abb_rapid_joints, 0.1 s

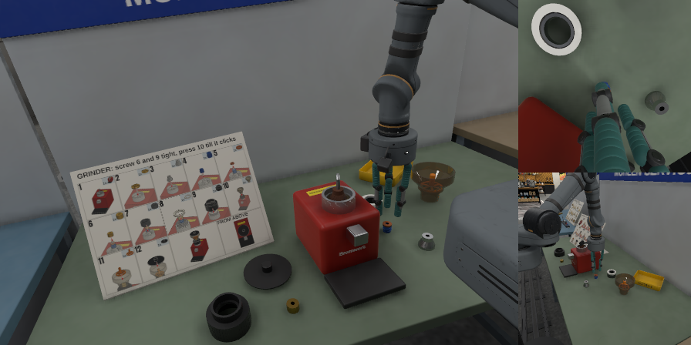R joints 40 -66 45 123 -4 13 24, 458 36 71, 0 0 -100, -1 -100 0, 34. Torso joints 833. Base. Camera -139 465 542, 88 -18 -44, -25 -96 -12
MoveAbsJ [40.1,-66.4,45.2,123.5,-3.8,12.9,24.4], vmax, fine, tool0;
g_MoveTo 33.7;
Set_torso [833.2];
Set_base [0.0,0.0,0.0];

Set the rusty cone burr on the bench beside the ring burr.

MoveAbsJ [38.4,-64.3,34.9,125.0,-6.2,23.6,21.0], vmax, fine, tool0;
Set_base [0.0,-0.1,0.0];
